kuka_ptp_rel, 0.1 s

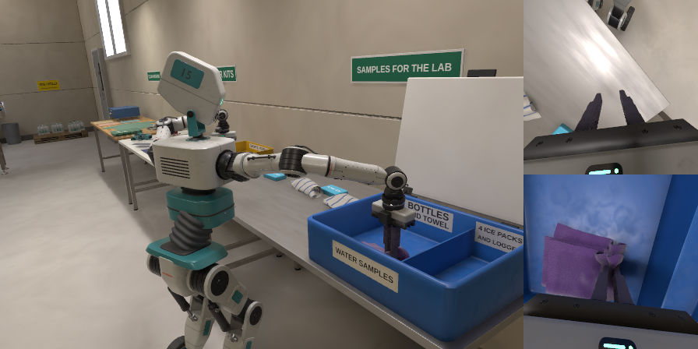R joints 51 113 -79 60 -62 77 -36, 131 -780 74, 3 2 -100, -34 -94 -3, 12. L joints 111 47 -99 90 -76 96 -102, 493 266 182, 0 0 -100, -57 82 0, 42. Torso joints 300. Base. Camera -962 -1156 687, 75 60 -28, 61 -79 -7

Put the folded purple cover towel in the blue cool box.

R: PTP_REL {A1 -0.01, A2 -0.76, A3 -0.43, A4 -1.44, A5 -0.02, A6 -0.17, A7 -0.75}
R: GRIP(6.6)
